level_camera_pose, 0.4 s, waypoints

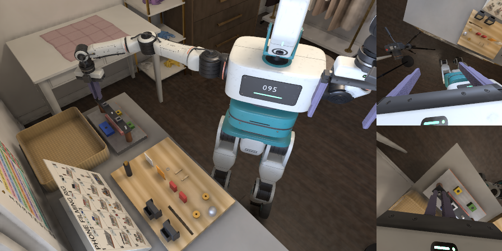R -478 917 1028, 0 100 0, 98 0 -18, 14. L 398 516 490, 0 100 0, -95 0 32, 128. Base. Camera 1052, -1 75 67, 100 1 0
R380729507500600500598500482014 L599629372500600500405500532128 B500500500

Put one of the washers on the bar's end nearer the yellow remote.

R380732507500600500598500483009
